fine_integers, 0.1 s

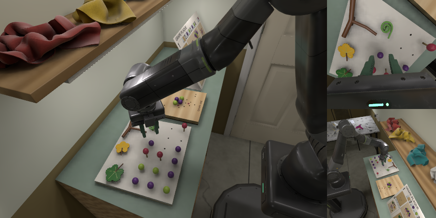R 580 48 87, 0 0 -100, -78 -63 0, 36. Base. Camera 356 394 583, 31 -66 -69, -93 -37 -6
57976,4806,8727,-28337,13539,21,3629,0,0,0

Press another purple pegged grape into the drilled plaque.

58059,5631,7604,-27860,14533,35,3629,-13,-7,-1
